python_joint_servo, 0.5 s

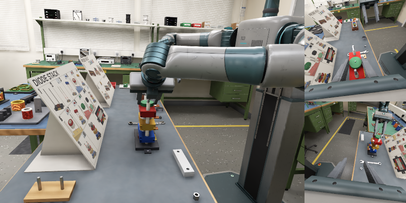R joints 88 62 -95 130 -75 38 -27, 476 -103 187, 7 76 -64, 100 -9 0, 68. L joints 78 46 -82 81 -49 68 -74, 660 159 161, -10 -78 -62, -99 13 0, 48. Torso joints 682. Camera 820 830 365, -25 -93 -29, -97 24 5
right.servo_j([1.534, 1.074, -1.662, 2.269, -1.311, 0.664, -0.470])
right.gripper.move(0.068)
left.servo_j([1.368, 0.798, -1.426, 1.409, -0.858, 1.190, -1.283])
left.gripper.move(0.048)
torso.move(0.682)

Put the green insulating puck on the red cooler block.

right.servo_j([1.534, 1.073, -1.661, 2.268, -1.310, 0.664, -0.471])
left.servo_j([1.363, 0.797, -1.426, 1.407, -0.861, 1.188, -1.286])
left.gripper.move(0.038)
